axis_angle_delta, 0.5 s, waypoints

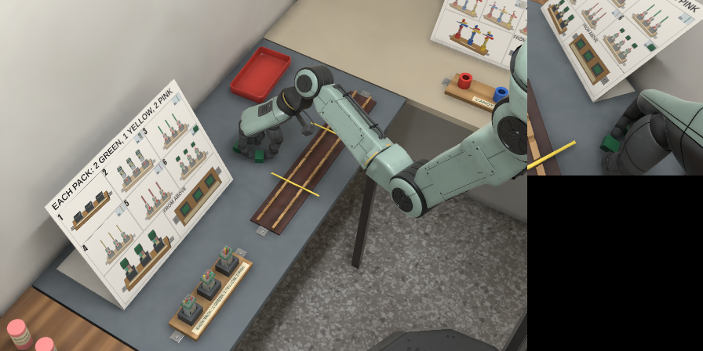R 650 -166 21, 0 0 -100, 92 40 0, 16, tips 19 31 149, 21 81 150, 7 53 90, -13 48 80. Base. Camera 132 928 1449, 26 -57 -78, -90 -43 1

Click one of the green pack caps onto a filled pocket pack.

rotation: -0.28 -0.86 -0.43 0.1; gripper: 0.4; thumb: 0.0 0.8 0.0; index: 0.0 -0.9 0.0; middle: 0.0 0.0 0.0; ring: 0.0 0.0 -0.1
base: 0.0 0.0 0.0
